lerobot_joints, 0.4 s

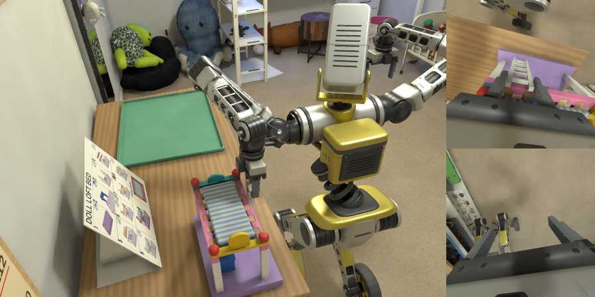R joints -5 115 28 116 -58 97 -145, 320 -338 220, 0 0 -100, 0 -100 0, 110. L joints 146 39 20 138 46 76 73, -113 351 185, 0 3 -100, -100 0 0, 53. Torso joints 235. Base. Camera -860 567 913, 79 -15 -60, -24 -97 -8
{"right_j1.pos": -4.5, "right_j2.pos": 115.0, "right_j3.pos": 27.6, "right_j4.pos": 115.9, "right_j5.pos": -57.7, "right_j6.pos": 97.4, "right_j7.pos": -144.7, "right_grip.pos": 100, "left_j1.pos": 146.0, "left_j2.pos": 38.6, "left_j3.pos": 19.9, "left_j4.pos": 137.5, "left_j5.pos": 46.1, "left_j6.pos": 76.4, "left_j7.pos": 72.7, "left_grip.pos": 48, "t1.pos": 235.3, "forward.pos": 0.0, "left.pos": 0.0, "turn_left.pos": 0.0}

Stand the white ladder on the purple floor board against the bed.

{"right_j1.pos": -4.5, "right_j2.pos": 115.0, "right_j3.pos": 27.6, "right_j4.pos": 115.9, "right_j5.pos": -57.7, "right_j6.pos": 97.4, "right_j7.pos": -144.7, "right_grip.pos": 100, "left_j1.pos": 146.2, "left_j2.pos": 38.8, "left_j3.pos": 20.1, "left_j4.pos": 137.7, "left_j5.pos": 46.4, "left_j6.pos": 76.1, "left_j7.pos": 72.6, "left_grip.pos": 62, "t1.pos": 235.3, "forward.pos": 0.1, "left.pos": 0.0, "turn_left.pos": 0.0}
